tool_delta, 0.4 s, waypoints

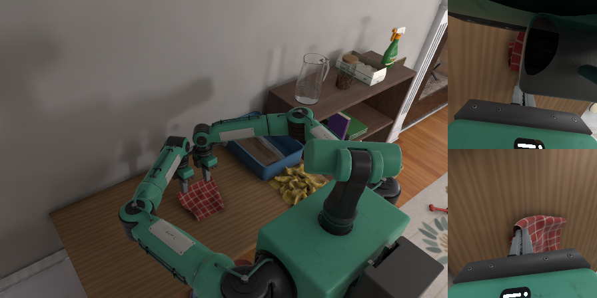R -29 1092 1057, 9 99 -12, 62 -15 -77, 2. L -116 1093 991, 10 99 -12, 61 -16 -78, 2. Base. Camera 1158, 3 66 75, 100 -4 0

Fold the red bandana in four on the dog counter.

R500499502500500500503 L499499502500500500502
